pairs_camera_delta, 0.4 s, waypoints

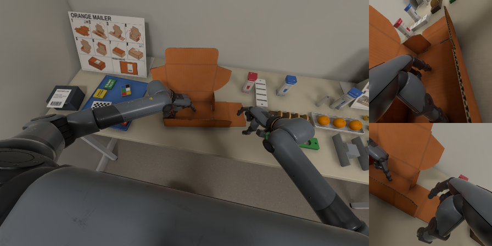R 253 -2 659, -29 36 89, -4 -93 37, 46, tips 17 4 122, 27 89 124, 6 44 75, -13 40 67. L -5 -59 789, -1 45 89, -93 33 -17, 71, tips 17 13 122, 29 -106 124, 6 -44 75, -13 -40 67. Base. Camera 672, 0 -50 -87

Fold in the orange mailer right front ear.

R: position x=+0 y=+0 z=+0 grip=+1 thumb thumb_x=+0 thumb_y=+0 thumb_z=+1 index index_x=+0 index_y=+0 index_z=+0 middle middle_x=+0 middle_y=+0 middle_z=+0 ring ring_x=+0 ring_y=+0 ring_z=+0 | L: position x=+0 y=+1 z=+3 rotation rx=+0.2 ry=+0.0 rz=+0.0 grip=-1 thumb thumb_x=+0 thumb_y=+1 thumb_z=+0 index index_x=+0 index_y=+1 index_z=+0 middle middle_x=+0 middle_y=+0 middle_z=+0 ring ring_x=+0 ring_y=+0 ring_z=+0 | base forward=+0 left=+0 turn_left=+0.0
